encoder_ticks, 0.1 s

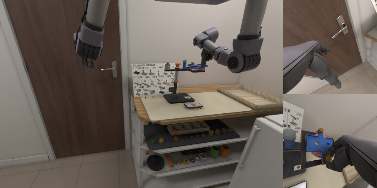R joints -2 10 113 -14 -82 40, 446 -379 303, 1 0 -100, 78 -63 1, 20, tips 9 27 124, 22 62 125, 5 63 125, -12 42 56, -28 39 52. L joints 21 21 79 22 -64 -4, 592 425 272, 0 0 -100, -100 0 0, 96, tips 15 12 123, 26 -105 124, 5 -106 125, -16 -106 122, -40 -102 103. Torso joints 788. Base. Camera -417 247 471, 91 -18 -38, -19 -98 1
2028,2164,3333,1891,1110,2506,20,9,27,124,22,62,125,5,63,125,-12,42,56,-28,39,52,2289,2285,2944,2303,1323,1998,96,15,12,123,26,-105,124,5,-106,125,-16,-106,122,-40,-102,103,788,0,0,2048

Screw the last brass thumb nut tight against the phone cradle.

2032,2165,3346,1894,1093,2502,25,10,23,124,22,66,125,5,68,125,-12,42,57,-28,39,53,2289,2284,2944,2303,1324,1998,96,15,12,123,26,-105,124,5,-106,125,-16,-106,122,-40,-102,103,788,0,0,2048
